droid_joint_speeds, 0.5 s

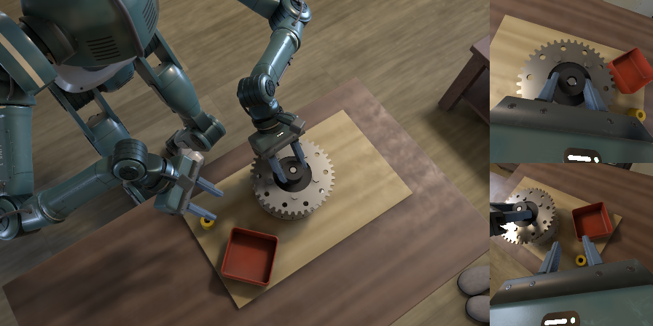R joints 52 42 -43 119 -129 80 29, 518 -127 152, 60 35 -72, 49 -87 -1, 42. L joints 63 24 -62 101 -146 86 52, 576 61 110, 65 -10 -76, -17 -98 -2, 46. Torso joints 343. Base. Camera 780 -288 1048, -29 28 -92, 72 70 -1

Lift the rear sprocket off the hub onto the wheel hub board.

[0.00, 0.00, 0.00, 0.00, 0.00, 0.00, 0.00, 0.62, 0.04, -0.01, 0.02, 0.01, 0.04, 0.05, -0.01, 0.67, 0.000, 0.000, 0.001, 0.000]
